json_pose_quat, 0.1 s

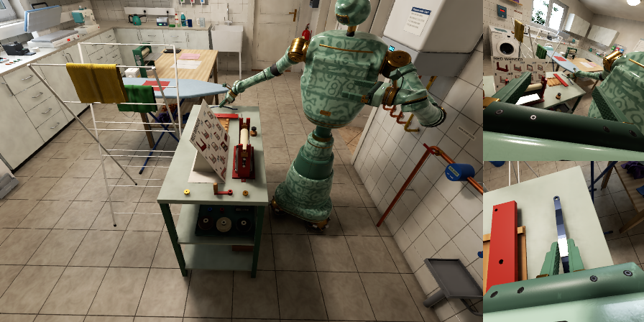R 52 -772 41, 30 -61 -73, -89 -46 1, 15. L 438 102 494, -21 -98 -7, -97 20 9, 110. Base. Camera 1402 141 834, -68 -36 -64, -49 87 2
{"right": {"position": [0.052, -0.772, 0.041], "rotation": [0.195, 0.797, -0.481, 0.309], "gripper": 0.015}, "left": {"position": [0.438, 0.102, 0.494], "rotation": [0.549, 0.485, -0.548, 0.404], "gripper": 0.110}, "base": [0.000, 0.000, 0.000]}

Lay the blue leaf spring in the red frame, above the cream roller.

{"right": {"position": [0.062, -0.764, 0.075], "rotation": [0.190, 0.800, -0.479, 0.309], "gripper": 0.001}}
